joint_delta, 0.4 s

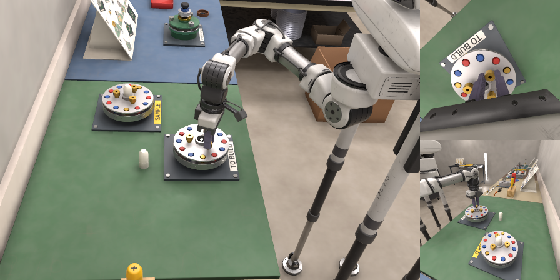R joints 63 97 -77 126 103 -96 -94, 616 8 952, 0 0 -100, 36 93 0, 22. Torso joints 599. Base. Camera 744 895 1729, -11 -75 -65, -99 7 8

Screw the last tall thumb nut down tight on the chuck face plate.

R510548476501523549965478 B500500500
